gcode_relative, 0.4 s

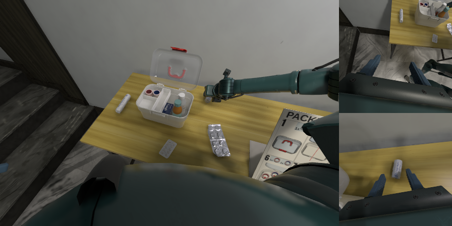R 548 -407 814, 59 -20 -78, -41 -91 -8, 56. L 377 350 988, 45 -45 -77, -71 -71 1, 80. Base. Head -19 51. Camera 101 -25 1347, 59 -21 -78, -33 -94 0

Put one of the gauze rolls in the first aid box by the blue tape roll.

T1 G91 G1 X18.0 Y-9.1 Z-33.9 A0.0 B0.0 C0.5 S56.1
